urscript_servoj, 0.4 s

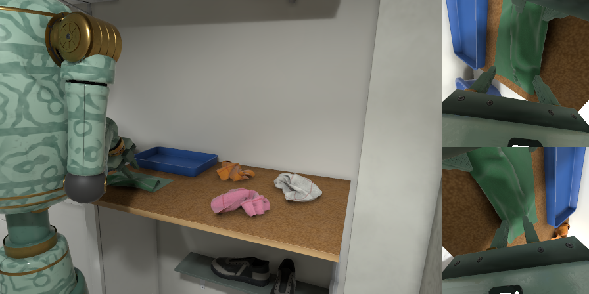R joints -6 -1 -39 115 124 94 97, 362 -47 67, 60 0 -80, 80 -1 60, 30. L joints 26 24 -73 118 30 -111 20, 361 64 71, 60 -1 -80, -80 0 -60, 80. Torso joints 459. Base. Camera -486 -799 440, 87 42 -25, 43 -90 1
servoj([-0.1087, -0.0197, -0.6759, 2.0078, 2.1696, 1.6320, 1.6941]) # right
rq_move(185) # right
servoj([0.4551, 0.4193, -1.2745, 2.0561, 0.5222, -1.9319, 0.3540]) # left
rq_move(70) # left
set_torso([0.459])
set_base([0.000, 0.000, 0.0000])

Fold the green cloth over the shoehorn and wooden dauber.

servoj([0.0372, -0.0552, -0.6150, 1.9685, 2.1935, 2.0151, 1.4419]) # right
servoj([0.4829, 0.3730, -1.1150, 2.0053, 0.8904, -2.0673, 0.2868]) # left
